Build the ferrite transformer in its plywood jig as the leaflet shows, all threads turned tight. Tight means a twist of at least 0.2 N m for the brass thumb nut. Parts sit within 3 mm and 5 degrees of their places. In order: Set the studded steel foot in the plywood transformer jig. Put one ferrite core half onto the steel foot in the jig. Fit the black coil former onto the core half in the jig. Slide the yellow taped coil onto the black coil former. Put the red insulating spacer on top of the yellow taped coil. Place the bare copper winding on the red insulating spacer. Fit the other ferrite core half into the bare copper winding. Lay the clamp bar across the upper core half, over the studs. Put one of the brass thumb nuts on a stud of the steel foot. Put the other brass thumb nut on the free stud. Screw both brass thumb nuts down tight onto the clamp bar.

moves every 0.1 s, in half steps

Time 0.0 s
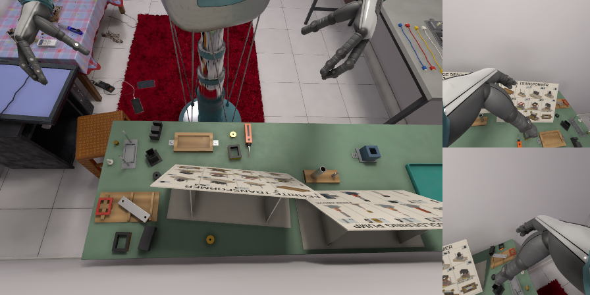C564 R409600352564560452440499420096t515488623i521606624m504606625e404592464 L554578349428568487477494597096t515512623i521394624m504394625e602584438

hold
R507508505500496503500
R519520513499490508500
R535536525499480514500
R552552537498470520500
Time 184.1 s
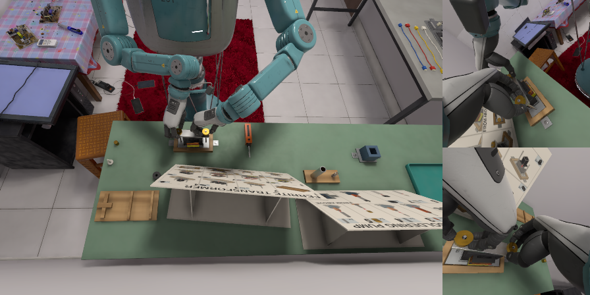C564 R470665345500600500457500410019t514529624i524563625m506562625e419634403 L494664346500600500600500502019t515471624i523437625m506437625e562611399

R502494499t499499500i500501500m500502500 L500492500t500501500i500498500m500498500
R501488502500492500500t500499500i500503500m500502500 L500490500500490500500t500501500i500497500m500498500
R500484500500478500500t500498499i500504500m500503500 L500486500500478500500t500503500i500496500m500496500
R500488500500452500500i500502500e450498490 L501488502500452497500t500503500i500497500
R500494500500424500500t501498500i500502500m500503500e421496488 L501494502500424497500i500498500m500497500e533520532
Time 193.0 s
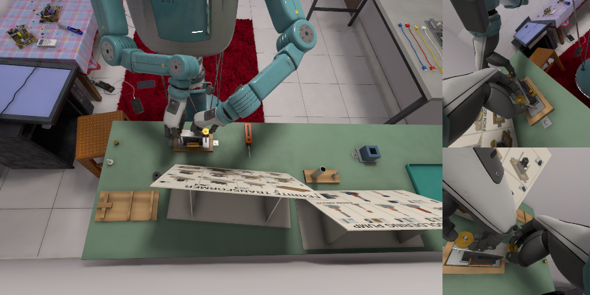C564 R471665345501600500457500410017t514530624i524561625m506563625e419634403 L495664346500600500600500503017t515469624i524437625m506438624e562611399

Lt499491498i499505499m500502500
Lt499490497m500502499
Rt502507498i499498499m500498499 Lt500492498i499503499m500502499
R499498498t501502500i500499500m500499500 L500498500t500497499i500501499m500501499
Rt500499500i500501500m500501500 Lt501500500i500499500m500499500
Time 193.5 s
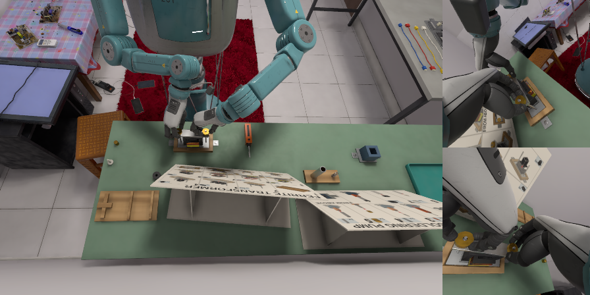C564 R471665345500600500457500410018t514529624i524562625m506563625e419634403 L494664346500600500600500502018t515470624i524437625m506438624e562611399

R500496500t500499500i500501500 L500496500t500501500i500499500m500499500
R500492500500498500500t500499500i500502500m500502500 L500492500500496500500t500502500i500498500m500498500
R501488502500486500500t500498500i500503500m500503500e482494492 L500488500500484500500t500502500i500497500m500497500
R498486501500466500500t500496500i500506500m500505500 L500486500499468498500t500503500i500497500m500497500
R498490501502438499500t501497500 L501492502500438497500i500497500m500497500
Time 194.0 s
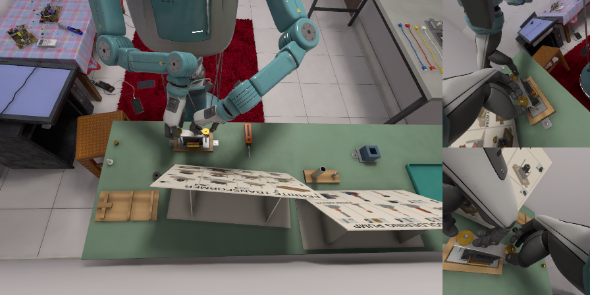C564 R471662345500600499467499405025t514526625i524566625m506567625e415633401 L494662346500600500599500514025t515473624i524434625m507434624e565611400

R500496500502412499500 L501496502500414500500t500502500i500497500m500498501e531530539
R500500500500402500500 L501498502500402503500m500498501
R500500500500400500500 L500500500498398501500
R500500500502396499500 L499500498500396500500m500499500
R500500500502390499500 L497500500500390500500
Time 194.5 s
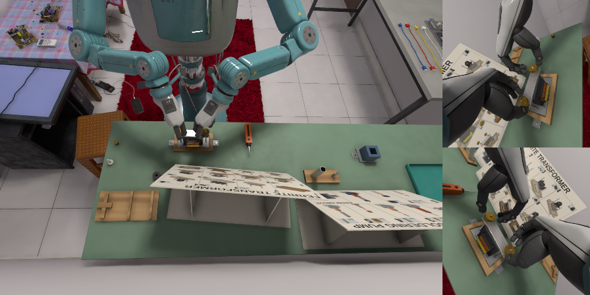C564 R471662345499600500542500409030t515524625i524569625m506569625e395629399 L495661346500600500562500578029t515475624i524431625m507432625e567619407

R499500498502388499500 L499500498500386500500
R499500498502388499500 L499500498499386498500
R499500498503392497500 L500502500499392498500
R502504499502412496500e524462466 L501508502499412498500
R502510499500438497500 L501516502502436499500
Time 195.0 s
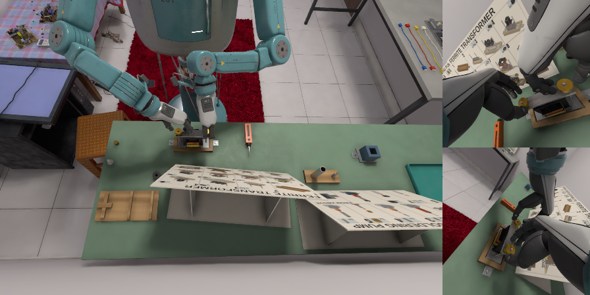C564 R470662345500600500600500491030t515524625i524569625m506569625e393618391 L494662346499600499463500593029t515475624i524431625m507431625e548629406

R500514500500466500500 L501516502502466499500
R500512500 L498512501
R500508500 L498508501
hold
L500502500
